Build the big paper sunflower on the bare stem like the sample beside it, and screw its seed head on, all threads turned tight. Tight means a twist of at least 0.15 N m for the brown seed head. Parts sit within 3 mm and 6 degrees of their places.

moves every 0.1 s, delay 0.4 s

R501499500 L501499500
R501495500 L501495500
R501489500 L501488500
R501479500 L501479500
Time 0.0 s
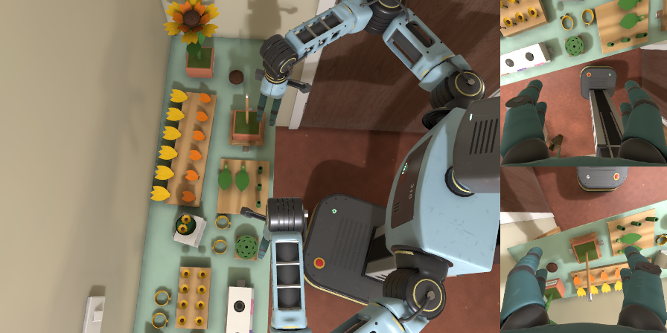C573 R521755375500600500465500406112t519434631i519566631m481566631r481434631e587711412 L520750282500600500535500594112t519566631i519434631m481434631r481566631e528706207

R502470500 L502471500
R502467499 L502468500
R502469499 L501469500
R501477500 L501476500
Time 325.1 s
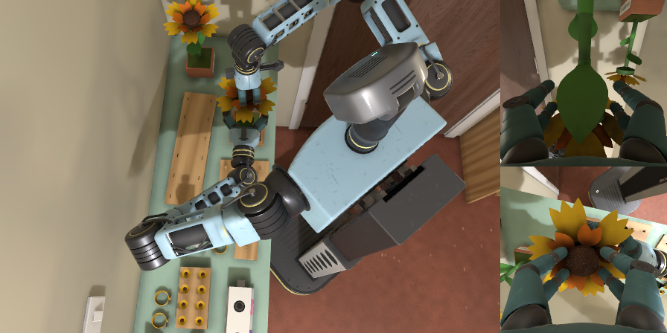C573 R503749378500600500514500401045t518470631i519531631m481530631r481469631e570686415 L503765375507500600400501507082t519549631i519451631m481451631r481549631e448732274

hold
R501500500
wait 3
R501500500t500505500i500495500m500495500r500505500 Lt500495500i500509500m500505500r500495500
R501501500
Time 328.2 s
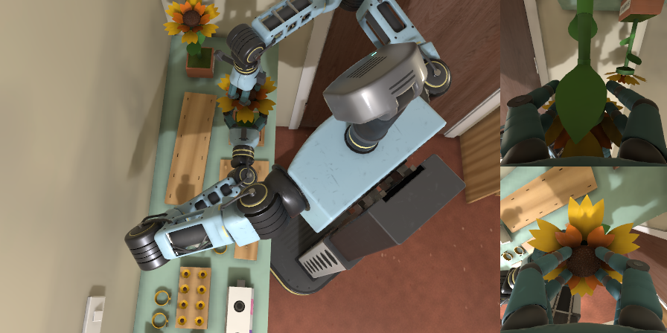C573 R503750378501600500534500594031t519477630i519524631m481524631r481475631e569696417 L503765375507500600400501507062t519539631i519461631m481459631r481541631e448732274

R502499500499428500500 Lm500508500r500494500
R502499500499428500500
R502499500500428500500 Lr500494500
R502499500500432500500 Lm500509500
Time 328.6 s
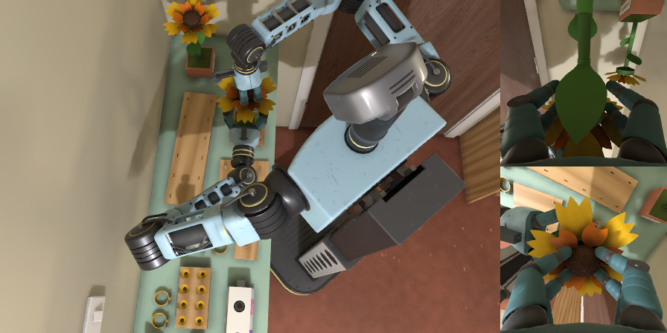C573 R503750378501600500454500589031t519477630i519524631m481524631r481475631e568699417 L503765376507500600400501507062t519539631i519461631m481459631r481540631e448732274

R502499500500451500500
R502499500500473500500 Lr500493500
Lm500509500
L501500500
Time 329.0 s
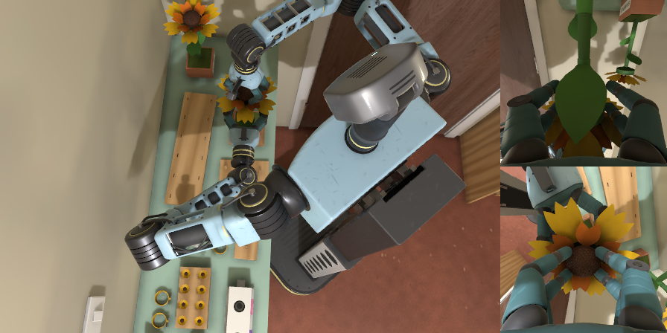C573 R503750378501600500404501527031t519477630i519524631m481524631r481475631e568700417 L503765375507500600400501507062t519539631i519461631m481459631r481540631e448732274

Lm500510500
Ri501479492m501477492r501522493
hold
hold
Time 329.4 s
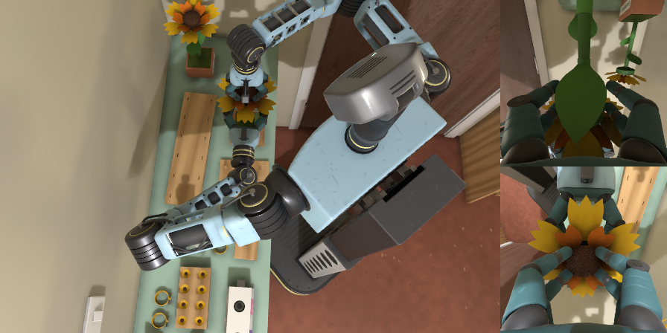C573 R503750378501600500400501504031t519477630i519524631m481524631r481475631e568701417 L503765376507500600400501507062t519539631i519461631m481459631r481540631e448732274

Lm500511499r500493500
hold
Ri501479492m501477491r501522492
Ri501479492m501477491r501522492 Lm500511499
Ri501479492m501477491r501522492 Lr500492500
Ri501479492m501477491r501522492
Ri501479492m501477491r501522492 Lm500512499
Ri501479492m501477491r501522492 L501500500500499501500
R502499500500512500500i501479492m501477491r501522492e499496499
R502499500500534500500i501479492m501477491r501522492 Lr500491500
R501499500500555500500i501478492m501477491r502522492
R502499500500567500500i502478492m502477491r502522492
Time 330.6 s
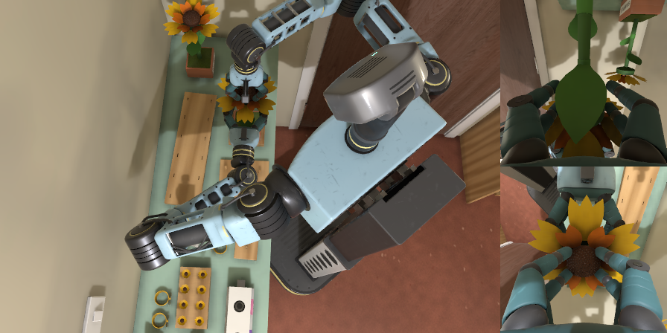C573 R503750378501600500400501504031t519477630i519524631m481524631r481475631e568701417 L503765376507500600400500507062t519539631i519461631m481460631r481540631e448732274

R502499500500572500500t499513496i502478492m502477491r502522492
R502499500500572500500i502478492m502477491r502522492
R502499499501572500500i502478492m502477491r502522492 Lm500513498
R502499499501572500500i502478492m502477491r502522492
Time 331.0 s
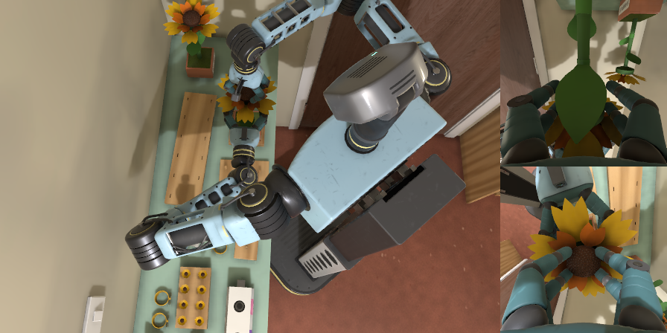C573 R503750378501600500414501551031t519477630i519524631m481524631r481475631e568699417 L503765376507500600400500507062t519539631i519461631m481460631r481540631e448733274

R502499499500573500500i502478492m502477491r502522492e501491499
R502499499500573500500i502478492m502477491r502522492
R502499499500573500500i502478492m502477491r502522492 Lm500513499
R502499499500572500500i502478492m502477491r502522492
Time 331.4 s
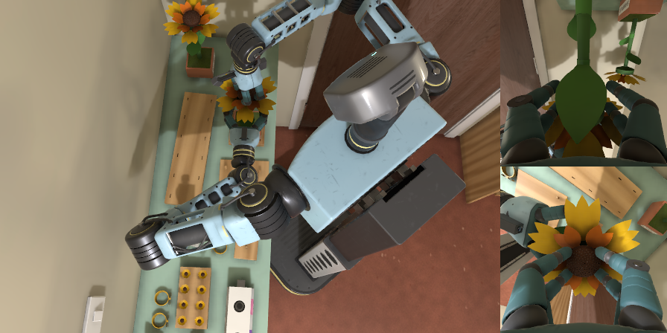C573 R503750378501600500479500598031t519477630i519524631m481524631r481475631e568698417 L503765376507500600400500507062t519539631i519461631m481460631r481540631e448733274

R502499499501572500500i502478492m502477491r502522492
R502499499501572500500i502478492m502477491r502522492 Lm500514499r500490499
R502499499501573500500i502479492m502477491r502522492
R502499499500573500500i502478492m502477491r502522492
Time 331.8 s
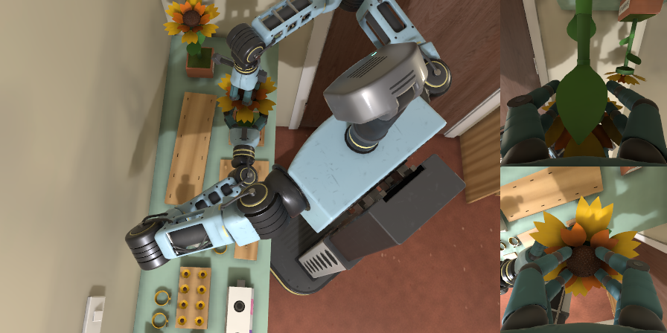C573 R503750378501600499558500581031t519477630i519524631m481524631r481475631e569695417 L503765376507500600400500507062t519539631i519461631m481460631r481540631e448733274

R502499499500568500500i502478492m502477492r502522493
R502499499500558500500i502478492m502477491r502522492
R502499499500550500500i502479492m502477491r502522492 Lm500514500
R501499499500545500500i502479492m502477491r502522492
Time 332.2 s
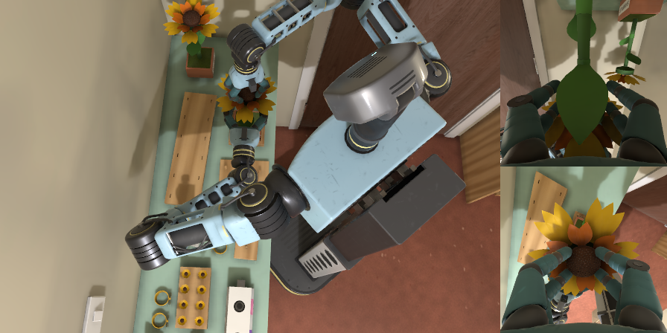C573 R503750378500600500599500512031t519476630i519524631m481524631r481475631e569693417 L503765376507500600400500507062t519539631i519461631m481460631r481540631e448733274

R501499499500543500500i502479492m502477491r502522492e500490497 Lr500489499
R502499499501543500500i502479492m502477491r502522492
R502499499501543500500i502479492m502477491r502522492 Lm500514499r500488498
R502499499500543500500i502479492m502477491r502522492
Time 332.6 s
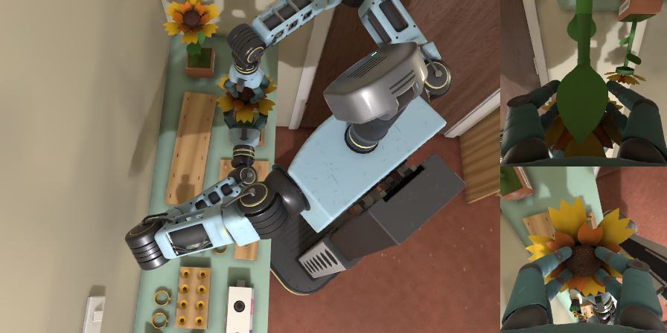C573 R503750378500600500588500452031t519476630i519523631m481524631r481475631e569691416 L503765376507500600400500507062t519539631i519461631m481460631r481540631e448733274

R501499499500543500500i502479492m502477491r502522492
R501499500500543500500i502479492m502477491r502522492 Lm500515499r500488499
R501499499500543500500i502479492m502477491r502522492 Lr500487499
R501499499500543500500i502479492m502477491r502522492
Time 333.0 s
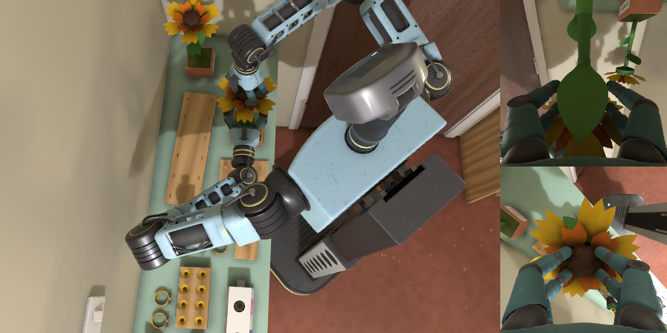C573 R503750378500600501555500416031t519476630i519523630m481524631r481475631e569688415 L503765376507500600400500507062t519539631i519461631m481460631r481540631e448733274

R501499500500542500500i502479492m502477491r502522492
R501499500500542500500i502479492m502477491r502522492
R502499500500535500500i502479492m502477491r502522492 Lr500486499
R502499500500523500500i502479492m502477491r502522492 Lm500515498
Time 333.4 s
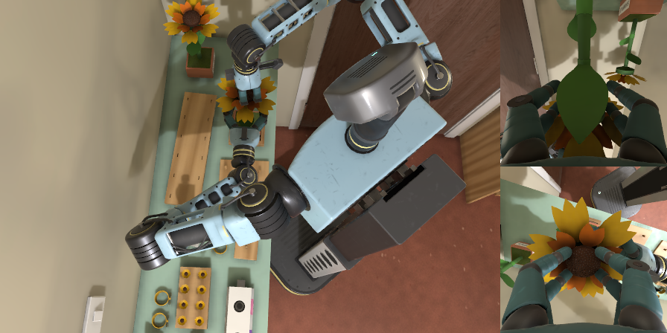C573 R503750378501600500509500400031t519476630i519523630m481524631r481475631e569686415 L503765376507500600400500507062t519539631i519461631m481460631r481540631e448733274

Ri502479492m502477491r502522492
R501500500500499500500i502479492m502477491r502521492 Lr500486499
Ri502479492m502477491r503521492
R501499499i502479493m502477492r503521493
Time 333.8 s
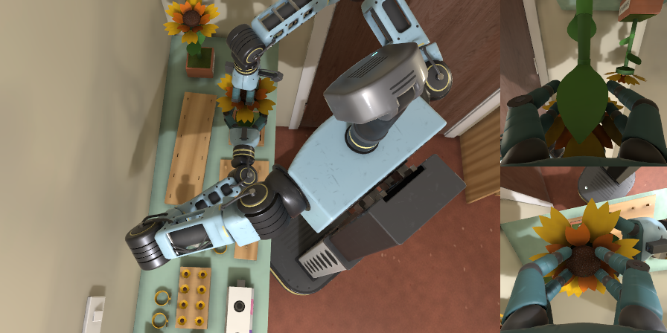C573 R503750378501600500469500405031t519476630i519523630m481525631r481475630e570684414 L503765376507500600400500507062t519539631i519461631m481460631r481540631e448733274

Rt499514497i503479493m502477492r503521493
Ri503479492m503477492r503522493 Lm500516498r500485499
Ri503479492m503477492r503522493
R501500499500506500500t499514496i503479492m503477492r503522493
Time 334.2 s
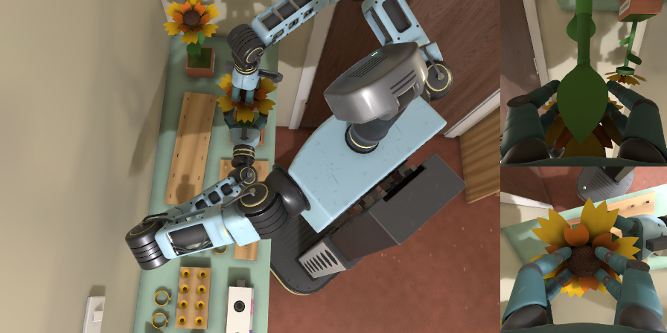C573 R503750378501600500471500404031t519476631i519523630m481524631r481475630e570685414 L503765376507500600400500507062t519539631i519461631m481460631r481540631e448733274

R501500499500511500500i503479492m503477492r503522493
R501500499500512500500i503479492m503477492r503522493 Lr500485499
Ri503479493m503477492r503521493
Ri503479493m503477492r503521493 Lm500517498
Ri503480492m503476491r503522492
Ri502481493m502476491r502523492 Lr500484499
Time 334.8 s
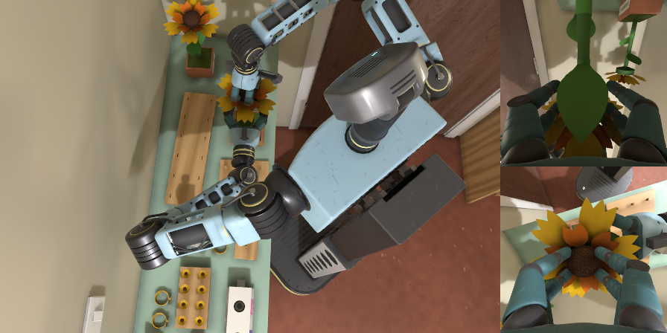C573 R503750378501600500464501407031t518475631i519523630m481525631r481475630e569684414 L503765376507500600400500507062t519539631i519461631m481460631r481540631e448733274

Ri502481493m502476491r502523492
Ri502481493m502476491r502523492
Ri502481493m502476491r502523492
Ri502481493m502476491r502523492
Ri502481493m502476491r502523492
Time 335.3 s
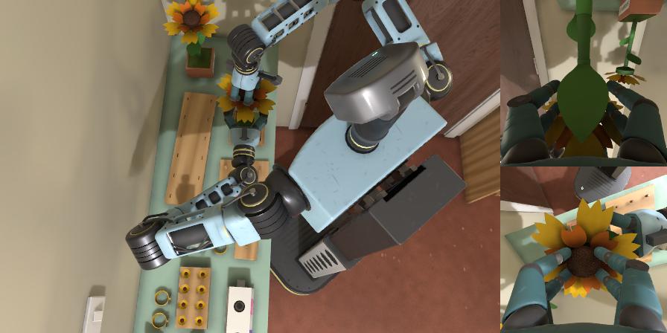C573 R504750378501600500462501408031t518475631i519522630m481525631r481474631e569684414 L503765376507500600400500507062t519539631i519461631m481460631r481540631e448733274

Ri502481493m502476491r502523492 L501500499500501500500m500517498r500483498
Ri502481493m502476491r502523492 L501500499500502500500
Ri502481493m502476491r502523492
Ri502481493m502476491r502523492
Ri502481493m502476491r502523492 L500499499500501500500
Ri502481493m502476491r502523492
Ri502481493m502476491r502523492 Lr500482498
Ri502481493m502476491r502523492 L501500499m500518498
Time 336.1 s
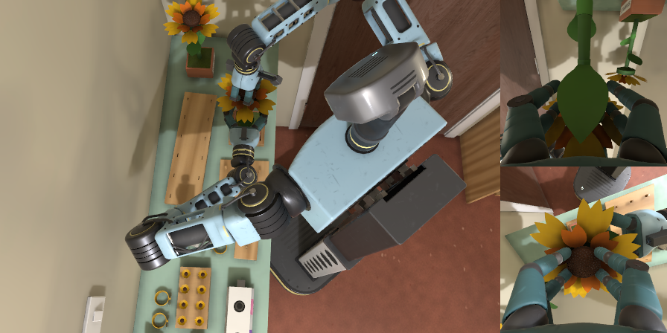C573 R504750378501600500462501408031t518475631i519522630m481525631r481474631e570684414 L503765376508500600400500508062t519539631i519461631m481460631r481540631e448732274

Ri502481493m502476491r502523492
Ri502481493m502476491r502523492
Ri502481493m502476491r502523492
Ri502481493m502476491r502523492
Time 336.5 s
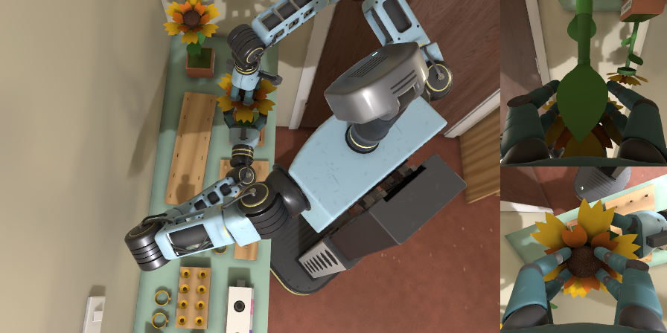C573 R504750378501600500462501408031t518475631i519522630m481525631r481474631e569684414 L503765376509500600400500509062t519539631i519461631m481460631r481540631e448732273

Ri502481493m502476491r502523492 Lr500482497
Ri502481493m502476491r502523492
Ri502481493m502476491r502523492
Ri502481493m502476491r502523492 Lr500481497
Rt500513496i501484494m501479493r501520493 Lt500504500i500496500m500515498r500485498
Rt500505499i501493498m501491498r501508498 Lt500510500i500490500m500507500r500492500
Rt500499500i500501500m500501500r500499500 Lm500506501r500494501
Rt500497500i500503500m500503500r500497500 Lm500504501r500495501
Rt500496500i500505500m500504500r500496500 Lm500502501r500496501
Rt500497500i500504500m500504500r500497500 Lm500501500r500498500
Rt500498500 Lm500500499r500499500
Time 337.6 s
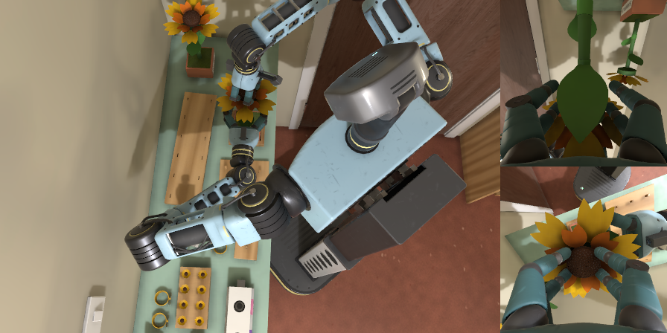C573 R504750378501600500461501408032t518474631i519523630m481526631r481473631e570684414 L503765376509500600400500509077t519547631i519454631m481460631r481541631e448732273

Rr500498500 Lm500499500r500501500
Ri500502500r500498500 Lm500498500r500503500
Ri500502500m500502500r500498500 Lm500497500r500504500
Rr500498500 L501499500m500495500r500506500
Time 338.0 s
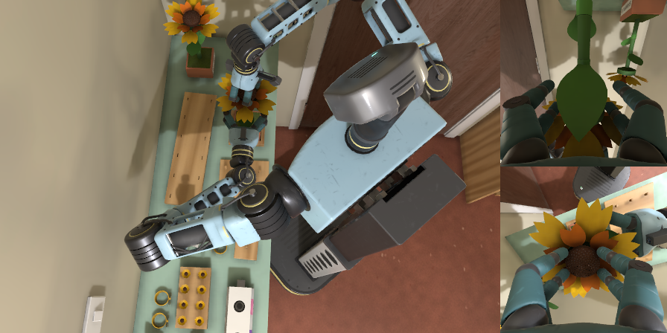C573 R503750378501600500460501408040t518470631i519527630m481529631r481470631e569684414 L503765376509500600400500509081t519549631i519451631m481458632r481541632e448732273

R501498500i500502500r500498500 Lm500495499r500506499
R501496500m500502500r500498500 L501499499
R502489500 L501499496
R502482500t500499500i500502500m500501500r500501500 L501499493
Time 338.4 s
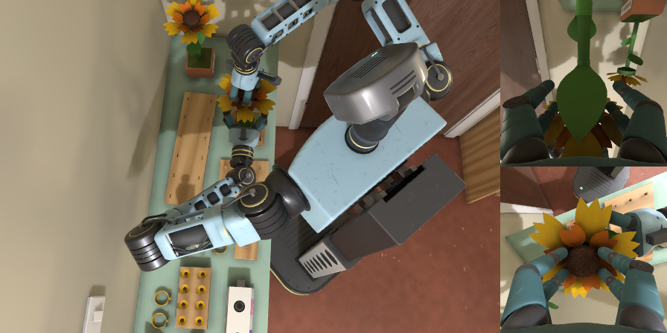C573 R503750378501600500460501408041t518470631i519528630m481530631r481469631e569684414 L503765376509500600400500509081t519549631i519451631m481455632r481545632e448732273

R502470499i500502501m500499500 L501499487m500499500
R501461499t501499500 L501500481
R501455500 L500500472
R502453500m500500501 L499500465
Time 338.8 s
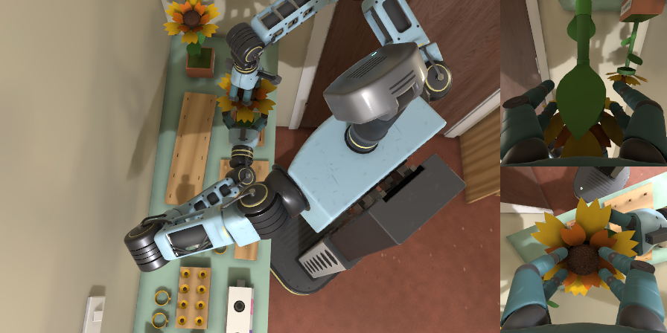C573 R503747378501600500460501408043t518470631i519529630m481531631r481467631e570683414 L503765375509500600400500509082t519549631i519451631m481452631r481549631e448732272

R502456500 L499499460501499501500
R502462499 L499499459
R502473500 L499499461
R501483500m500500499 L499499466
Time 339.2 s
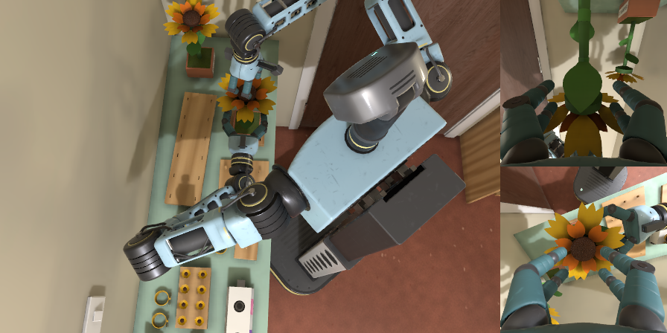C573 R503734378501600500460501408046t519469631i519531631m481531631r481468631e571678412 L502765367509500600400500509082t519549631i519451631m481451631r481549631e449728265

L500500474
R501497500 L500499484
L501500492
hold
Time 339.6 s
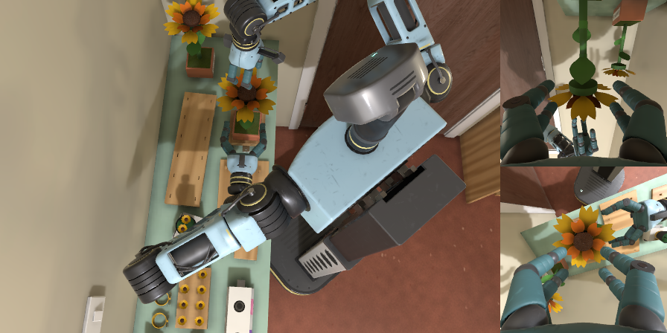C573 R503723378501600500460501408046t519469631i519531631m481531632r481468631e572674410 L501765354508500600400500508082t519549631i519451631m481451631r481549631e452722254

hold
hold
hold
hold
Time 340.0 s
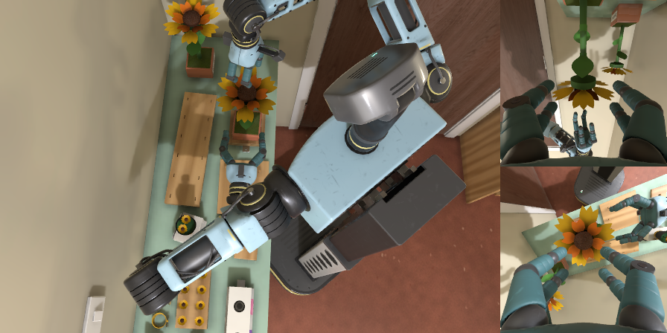C573 R503723378501600500460501408046t519469631i519531631m481531631r481468631e572674410 L501765349508500600400500508082t519549631i519451631m481451631r481549631e453719251

hold
hold
hold
hold
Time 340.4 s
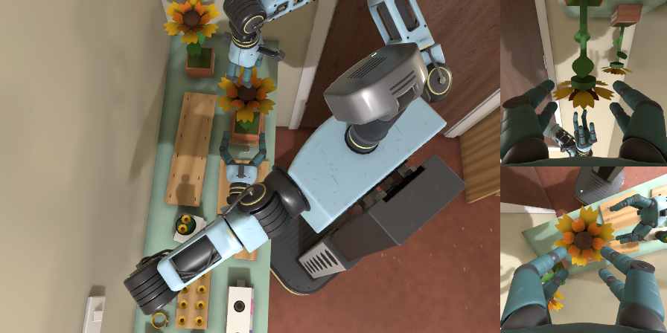C573 R503723378501600500460501408046t519469631i519531631m481531631r481468631e572674410 L501765349508500600400500508082t519549631i519451631m481451631r481549631e453719251

hold
hold
hold
hold
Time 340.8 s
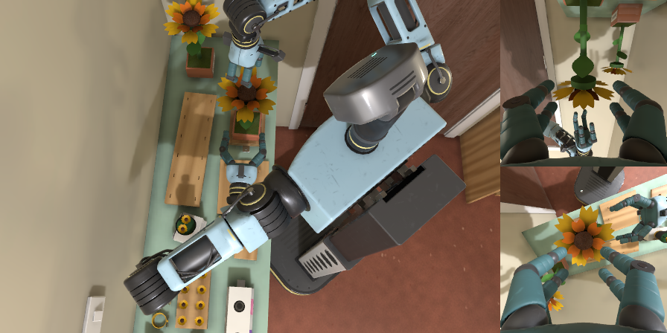C573 R503723378501600500460501408046t519469631i519531631m481531631r481468631e572674410 L501765349508500600400500508082t519549631i519451631m481451631r481549631e453719251

done
